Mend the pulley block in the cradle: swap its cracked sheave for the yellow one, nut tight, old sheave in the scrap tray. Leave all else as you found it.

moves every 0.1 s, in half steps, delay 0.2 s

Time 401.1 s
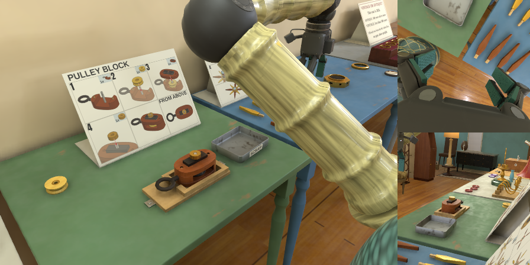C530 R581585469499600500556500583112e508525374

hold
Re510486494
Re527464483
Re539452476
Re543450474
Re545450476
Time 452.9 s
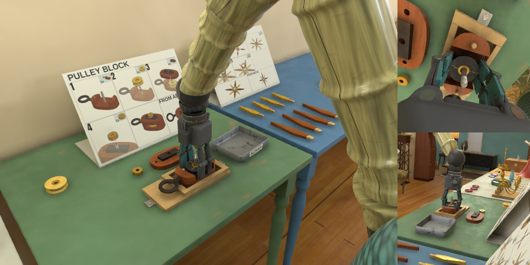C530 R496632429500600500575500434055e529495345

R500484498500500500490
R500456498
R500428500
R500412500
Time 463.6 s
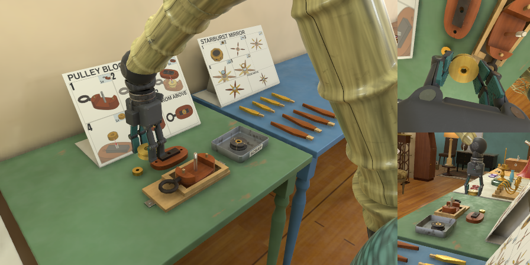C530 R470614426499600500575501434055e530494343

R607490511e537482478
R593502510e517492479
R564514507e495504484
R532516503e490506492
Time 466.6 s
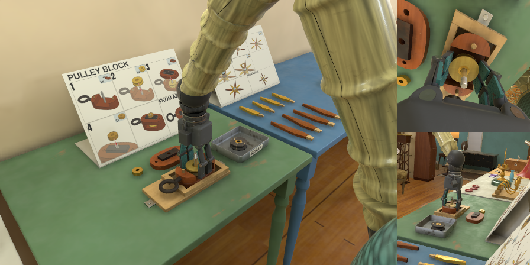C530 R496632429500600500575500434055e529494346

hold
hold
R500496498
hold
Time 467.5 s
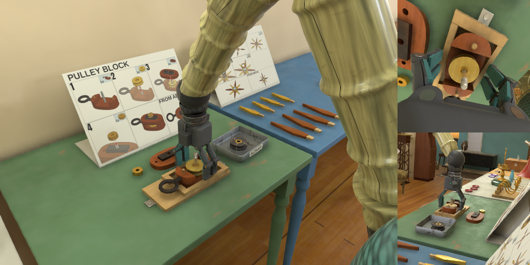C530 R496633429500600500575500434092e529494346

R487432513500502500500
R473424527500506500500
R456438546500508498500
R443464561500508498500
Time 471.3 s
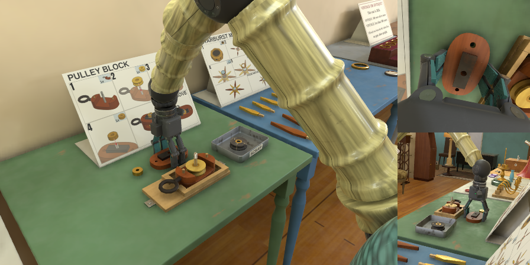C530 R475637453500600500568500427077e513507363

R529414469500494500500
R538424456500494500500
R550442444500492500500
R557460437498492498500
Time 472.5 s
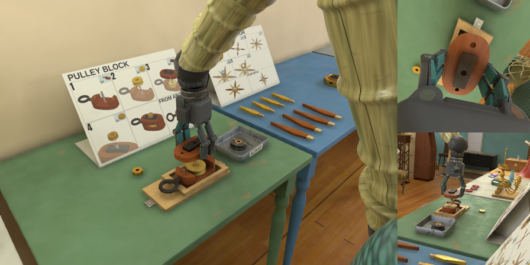C530 R496616429500600500575500434077e535492337

R498510502
R500518502500498500500
R500526500
R500528498
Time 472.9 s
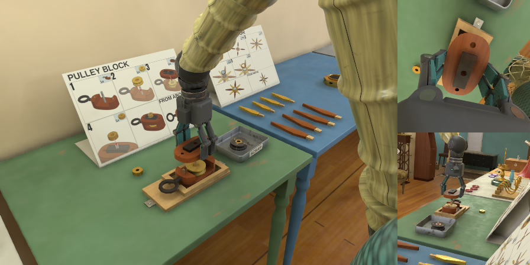C530 R496617429500600500575500434077e534492338

R498534498
R500536498
R500540500
R500544502
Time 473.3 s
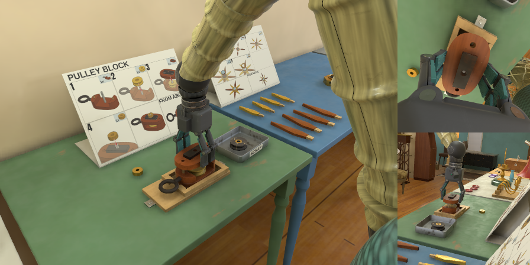C530 R496622429500600501576500435078e532493341

hold
hold
hold
R500502500500500500512
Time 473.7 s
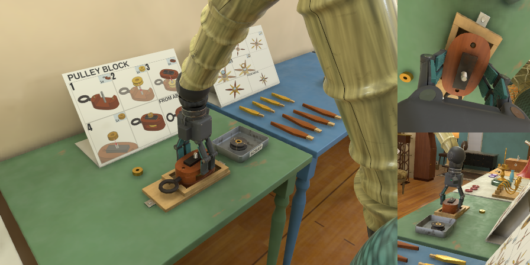C530 R496628429500600500576500435077e530494343

hold
hold
hold
R498482500e512494495
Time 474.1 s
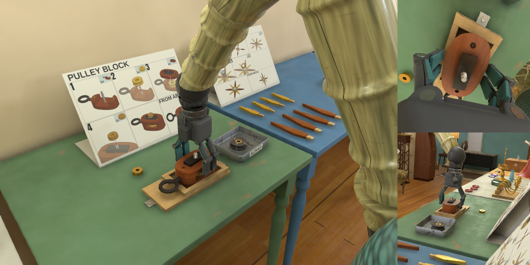C530 R496629429500600500576500435089e530494344

R496454500
R476436503500502500500
R444436505500506500500e499500482
R412458510500508500500e478512499
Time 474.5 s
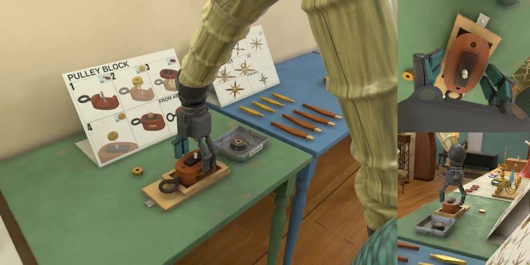C530 R496624429500600500576500435089e532493342

R396484513500508500500e463520520
R390508511500508500500e447528530
R390524513500508500500e437538529
R396542511500508502500e440540539
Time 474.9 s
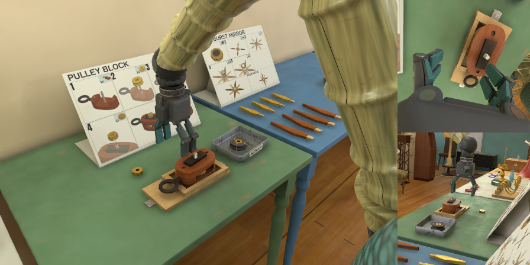C530 R476615432500600500572500430089e525497343

R404556510500508502500e442542543
R428558507500506502500e450538534
R460556504e463528524
R488542501e483514513
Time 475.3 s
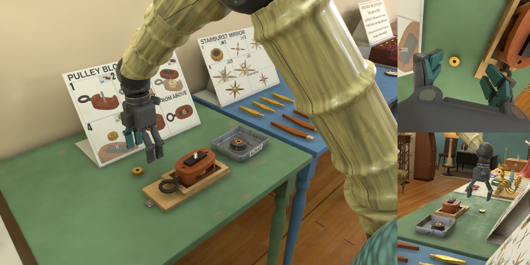C530 R455624434501600500568499426089e512506350

R500520500e494504506
Re500500502
R500500498
hold
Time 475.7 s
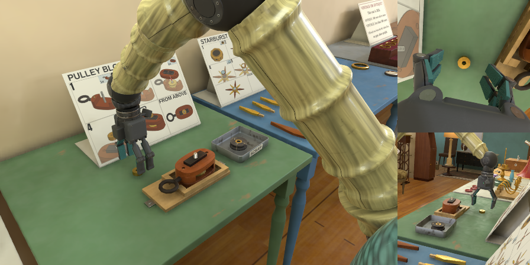C530 R452631435500600500567500426089e509508352

R502500502
hold
hold
hold
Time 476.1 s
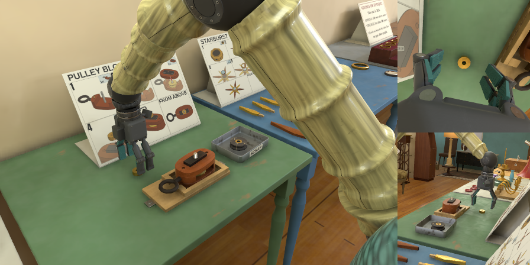C530 R452631435500600500567500426089e509508353

R500500498
hold
R502498498
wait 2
R502516500500500500460
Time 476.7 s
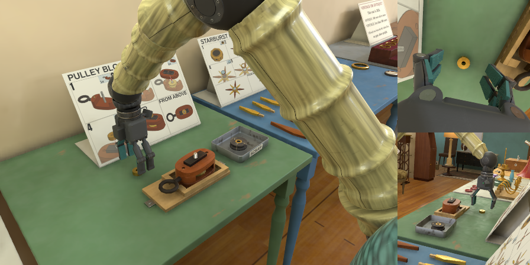C530 R453631434500600500567500426089e510508352

R502532502500500500460
R502536502500500500460
R500526500500500500472
R500512498
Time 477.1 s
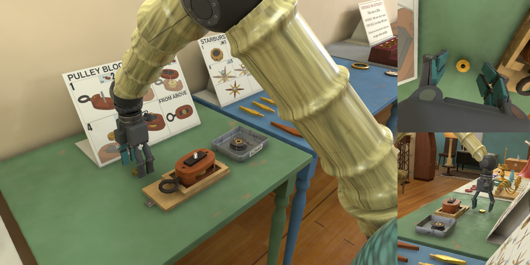C530 R453636435500600500567500426050e508510354

R500504498
hold
hold
hold
hold
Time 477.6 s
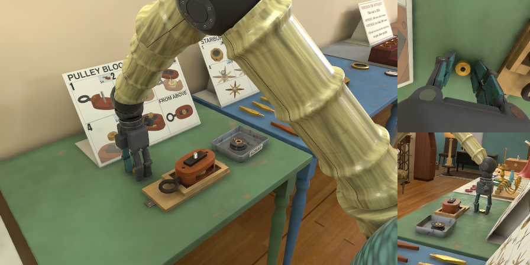C530 R453638435500600500567500426046e507510355

R500500500500500500460
R500500500500500500460
R500498500500500500460
R500498500500500500468
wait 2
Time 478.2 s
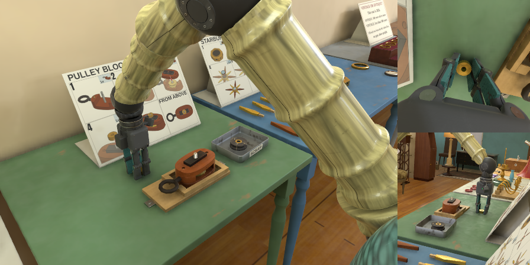C530 R453638435500600500567500426028e507510355

R502484500
R506458498
R522436495502498500500
R544422494500496500500
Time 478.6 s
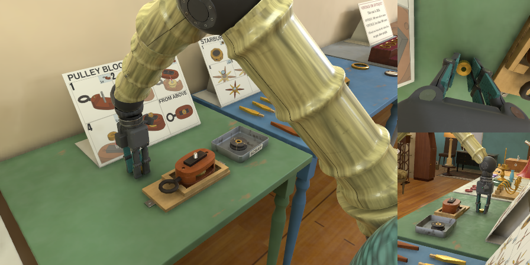C530 R453634435500600500567500426028e509509353

R566424491500494500500e567450477
R584436490500492500500
R592450488498492498500
R597460486498492498500
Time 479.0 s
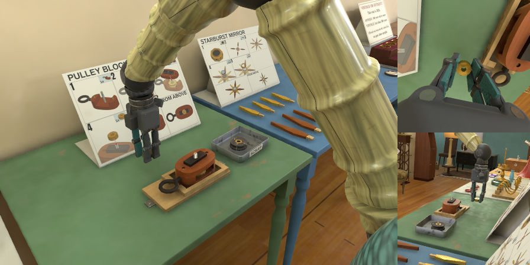C530 R466619433499600501570501429028e522499347

R600472487500492498500e544476454
R602480487500492498500e536484452
R586492488
R562506493
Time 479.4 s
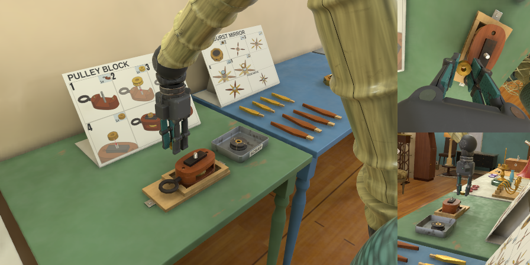C530 R485613430499600501574501433028e532493341

R536512496
R512508497
hold
hold
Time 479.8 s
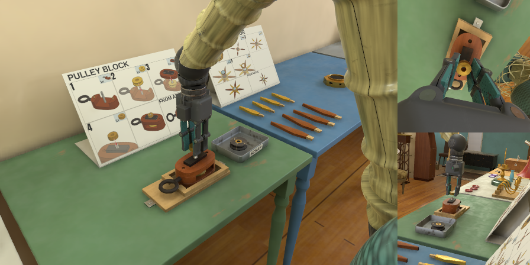C530 R496614429500600500575500434028e538490338

R500508500
R500518500
R500524500
R498522498500498500500
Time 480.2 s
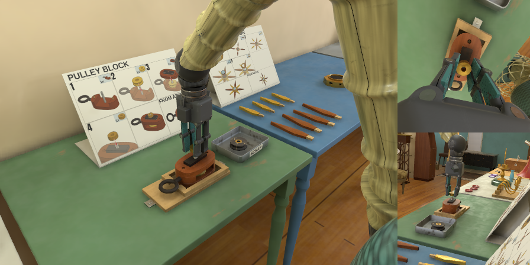C530 R496615429500600500575500434028e537491338

R498512498
hold
hold
R498504498500538500500e483508487
R498504498500576500500e481510485
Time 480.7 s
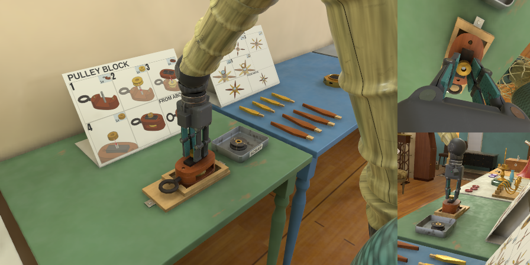C530 R496619429500600500575500434028e536491340

R498504498502588500500e492504492
R500504498502590500500e500500500
R500504498502592500500e500500500
R500504498502592500500e498502500
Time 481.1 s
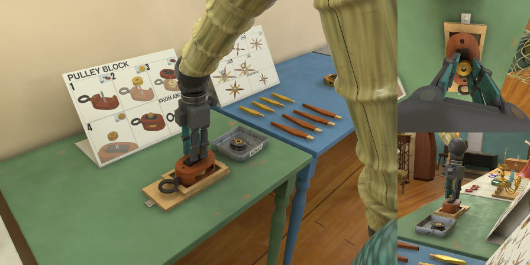C530 R496619429500600500533500406027e534492339

R500504500502592500500e498502500
R500504500502592500500e498502498
R500504500502590500500e496502498
R500504500502592500500e496502496
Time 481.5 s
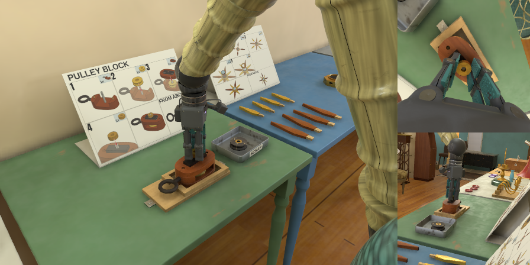C530 R496619429500600500467500406027e534492339

R500504500502590500500e494504496
R500502500502590500500e494504496
R500502500502592500500e496502498
R500504500502592500500e496502498
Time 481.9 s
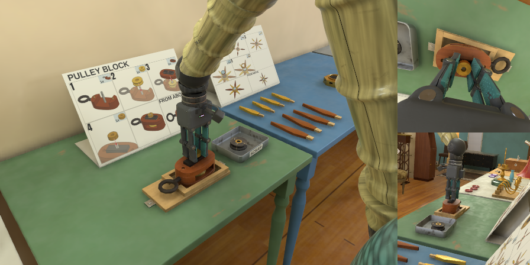C530 R496619429500600500415500447027e534492338

R500504500502592498500e496502498
R500502500500590498500e498502500
R500502500500590500500e498502500
R500502500500592500500e496502500
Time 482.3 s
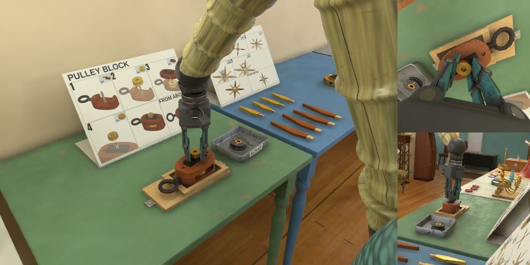C530 R496619429500600500401500512027e534492339

R502502500500592498500e498500502
R502502500500590498500e500500502
R502502500500590500500e500500502
R502502500500592500500e500500502
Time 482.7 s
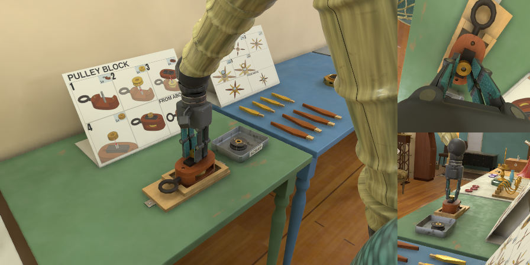C530 R496619429500600500430500571027e534492338

R502502500500590498500e500500504
R502502500500590498500e496502498
R502502500500592500500e494504496
R500502500502590500500e496502498
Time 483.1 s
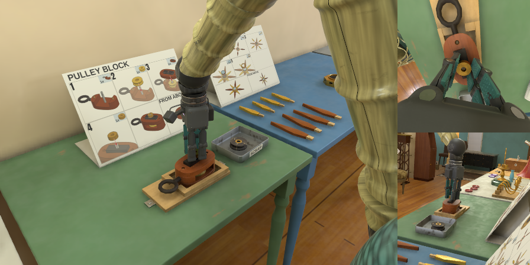C530 R496619429500600500481500598027e534492339

R500502500500590498500e500500502
R500502500500570500500e496502500
R502502500500534500500
R500502498
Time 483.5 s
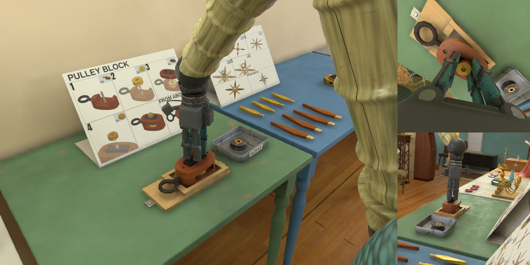C530 R496619429500600500552500585027e533493338

hold
hold
R500502498500500500513
hold
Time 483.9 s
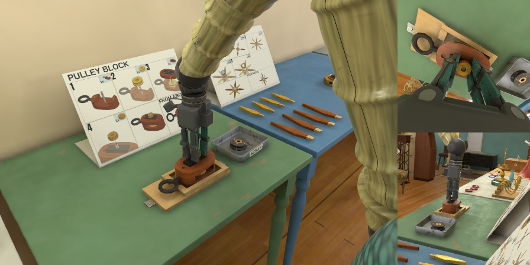C530 R496619429500600500559500581027e532493338

hold
hold
R500500500500476500500e521490517
R500500500500432500500e552474548
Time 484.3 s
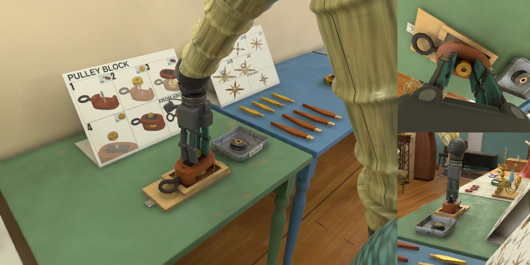C530 R496619429500600500559500581041e532493338

R502500500500402500500e573466567
R502500500500396500500
R498500498500396500500e550484548
R498498498500398500500e523494521
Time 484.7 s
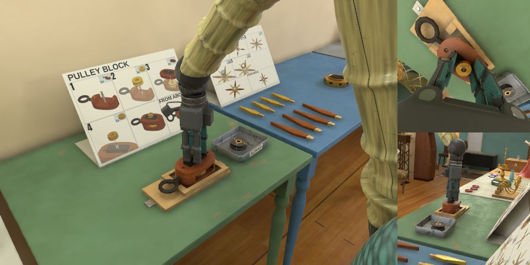C530 R496619429500600500511500599041e545487349

R502498500500400500500e506498506
R502500500500400500500e500500502
R500500500498400500500e498502500
R500500500498400500500e498502500
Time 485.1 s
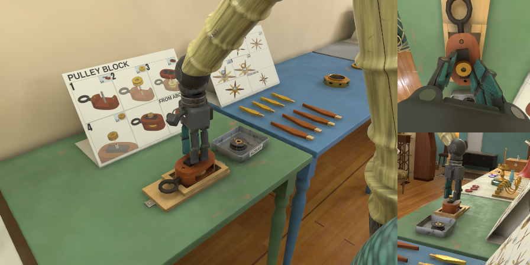C530 R496619429500600500439500579041e549486352

R500500500500400500500e500500500
R500500498500398500500e500500500
R500500498500398500500e500500498
R500498500500400500500e498500498
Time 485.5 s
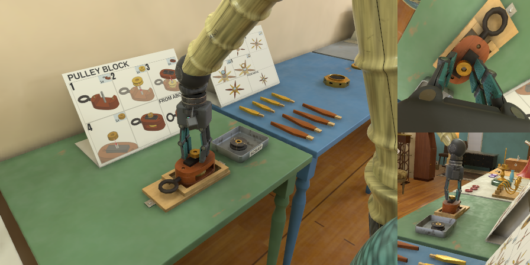C530 R496619429500600500401500516041e548486352

R498498500500398500500e498500498
R498500498500398500500e498500498
R500500498498398500500e498500500
R500498500498398500500e500500500
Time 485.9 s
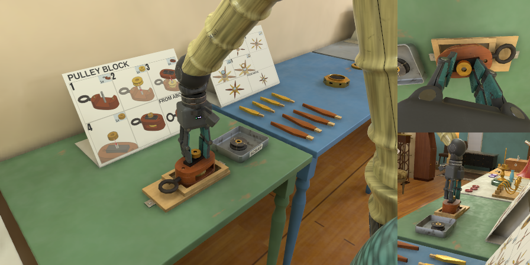C530 R496619429500600500417500444041e548486352

R500500500500398500500e500500500
R500500500500400500500e500500498
R500498498500400500500e500500500
R502500500498398500500e500500500
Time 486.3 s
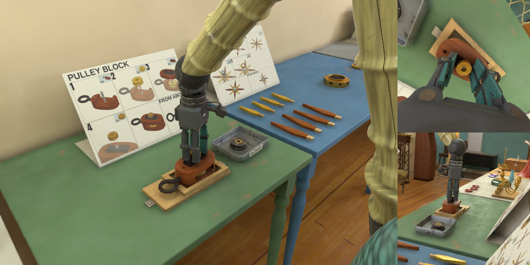C530 R496619429500600500479500402041e548486352

R502500500498398500500e500500502
R500500500500398500500e500500500
R500498500500400500500e500500498
R500500500500400500500e500500500
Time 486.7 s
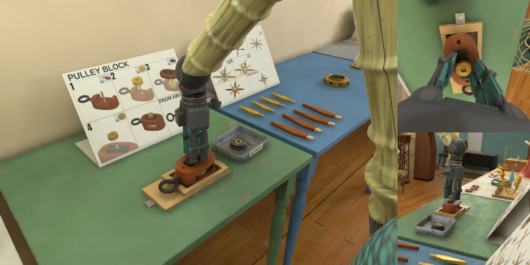C530 R496619429500600500552500415041e548486352

R500500500500398500500e500500500
R500500500498398500500e498500498
R500498498498408500500e498500498
R500500498500444500500
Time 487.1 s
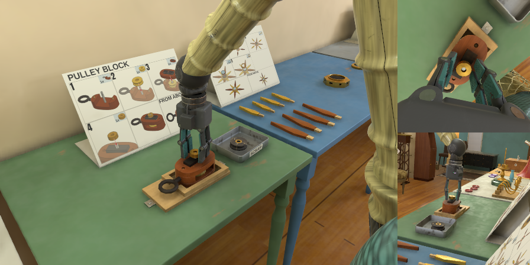C530 R496619429500600500597500474041e548486352

R500500500
hold
hold
R500498498500500500460
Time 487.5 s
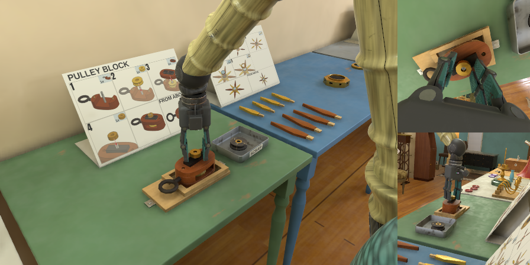C530 R496619429500600500600500508041e549486352

hold
R500500500
hold
R500500500500512500500
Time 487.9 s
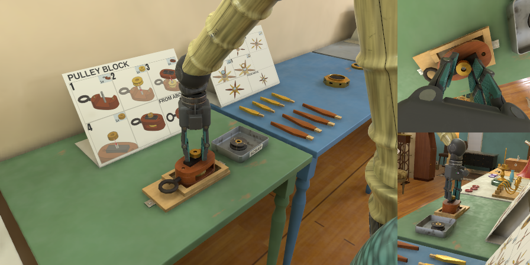C530 R496619429500600500600500508027e549486352

R500500500500552500500
R500500500500588500500
R500500500502600500500
R500500500502598498500e439530445
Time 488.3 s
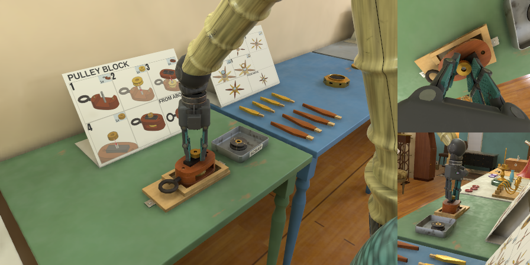C530 R496619429500600500600500492027e546487349

R500500500502594498500e467518471
R500500500502592500500e487506487
R498500500502592500500e494502496
R498500500500592498500e498500500
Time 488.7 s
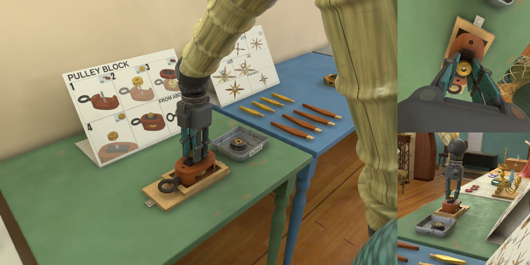C530 R496619429500600500562500422027e533492338

R500500500500594500500e502500500
R500500498502594500500e500502496
R500500498502592498500e498500498
R500500500500592500500e498500500
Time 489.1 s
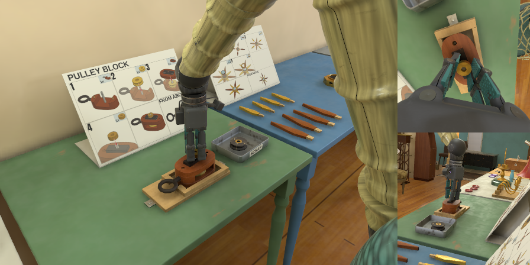C530 R496619429500600500506500400027e534492339

R500500500500592500500e496502496
R500500500502594498500e500502500
R500500500502594500500e500500500
R500500500500592500500e502498502
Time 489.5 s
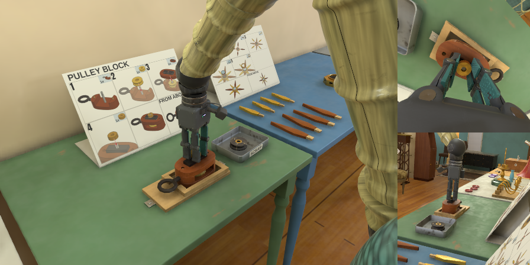C530 R496619429500600500434500425027e533492339

R500500500500592498500e498502498
R500500500502592500500e498502498
R500500500502594500500e500500500
R500500500500594498500e496502498
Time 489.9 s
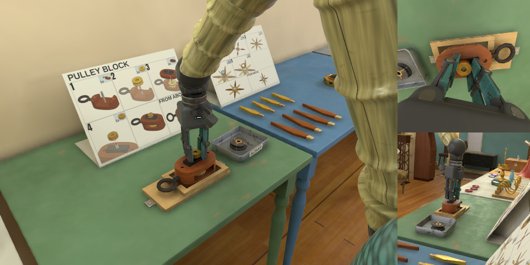C530 R496619429500600500401500484027e534492339

R500500500500592498500e496502496
R500500500502592498500e496502498
R500500500500592500500e496502496
R500500500500594500500e498500500
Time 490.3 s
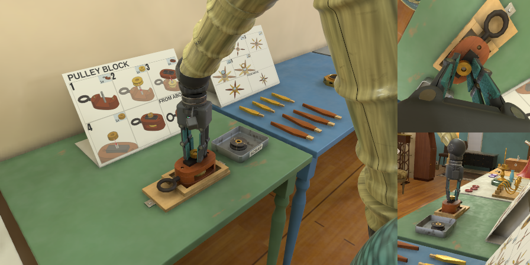C530 R496619429500600500414500551027e534492339

R500500500500594498500e498500500
R500500500500592498500e502498504
R500500500500592498500e498502498
R500500500500594500500e496502498
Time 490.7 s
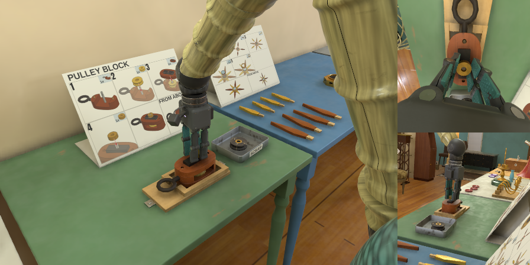C530 R496619429500600500467500594027e534492339

R500500500500594500500e498500500
R500500500500592498500e498502500
R500500500500578498500e500500500
R500500500500544500500
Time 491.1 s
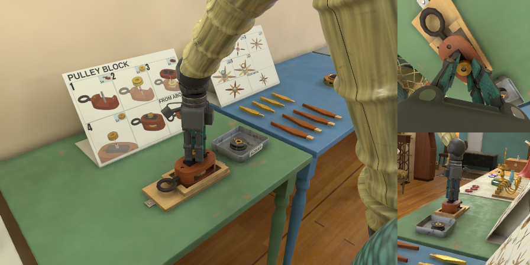C530 R496619429500600500535500594027e533493338

hold
hold
R500500500500500500514
hold
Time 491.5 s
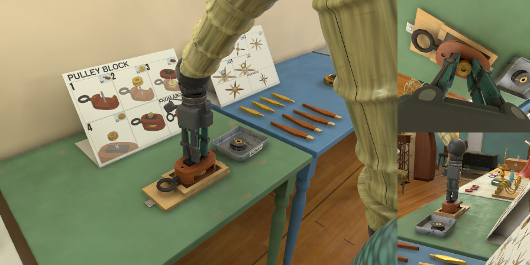C530 R496619429500600500560500580027e533493338

hold
R498500498
R498500498500496500500
R500500498500462500500e533484527
